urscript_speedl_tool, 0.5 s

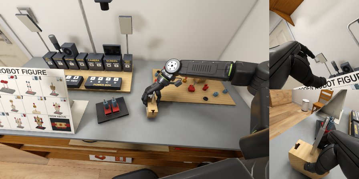R 86 450 306, 2 91 -42, -100 0 -5, 38, tips 12 14 104, 17 64 105, 3 64 105, -10 64 102, -23 64 92. L -440 175 242, 2 60 80, 26 77 -58, 36, tips 13 -6 104, 13 -73 105, 5 -37 62, -8 -34 55, -18 -33 50. Base. Head -12 48. Camera 1351, 0 74 67, 100 0 0

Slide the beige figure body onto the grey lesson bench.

speedl(in_tool([-0.001, -0.001, 0.003, 0.00, 0.00, -0.01]), a=5) # right
rq_move(182) # right
set_thumb([0.000, 0.000, 0.000]) # right
set_index([0.000, 0.000, 0.000]) # right
set_middle([0.000, 0.000, 0.000]) # right
set_ring([0.000, 0.000, 0.000]) # right
set_little([0.000, 0.000, 0.000]) # right
speedl(in_tool([0.000, 0.000, 0.000, 0.00, 0.00, 0.00]), a=5) # left
rq_move(124) # left
set_thumb([0.000, 0.009, 0.000]) # left
set_index([0.002, -0.012, 0.000]) # left
set_middle([-0.001, -0.004, 0.021]) # left
set_ring([0.000, 0.002, 0.012]) # left
set_little([0.000, 0.001, 0.003]) # left
set_base([0.000, 0.000, 0.000])
set_head([0.00, 0.00])
